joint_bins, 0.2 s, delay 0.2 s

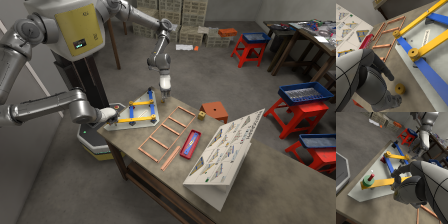R joints 29 63 -41 124 88 -63 -38, 485 -218 97, 0 0 -100, 0 100 0, 0, tips 27 86 101, 31 118 131, 6 44 70, -11 41 63. L joints 36 56 -65 120 36 -48 32, 547 157 43, 0 0 -100, -70 71 0, 21, tips 14 -24 134, 16 -77 136, 7 -47 80, -11 -43 71. Torso joints 723. Base. Camera 1032 -496 822, -37 55 -75, 81 58 3

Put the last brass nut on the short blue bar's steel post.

128 128 128 128 128 128 128 1 128 128 128 128 128 128 128 128 128 128 128 128 127 127 128 125 127 130 127 52 128 128 128 128 128 128 128 128 128 128 128 128 128 128 128 128
